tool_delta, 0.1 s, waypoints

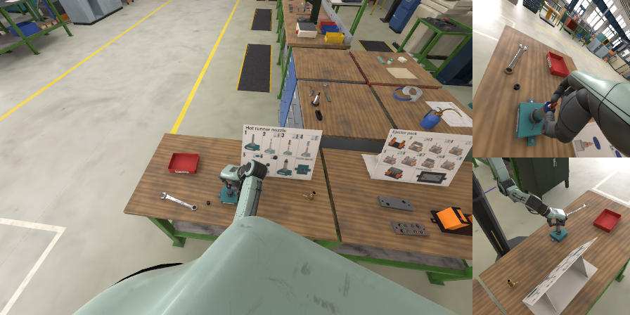R -32 812 453, 0 100 0, -79 0 62, 12, tips 22 34 129, 24 76 131, 8 53 81, -13 49 72. Base. Head -62 52. Camera 926, 0 79 62, 100 0 0

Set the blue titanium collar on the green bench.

R499499458500500501488t500503498i501496499m500501497r500502497 B500500500 E502500
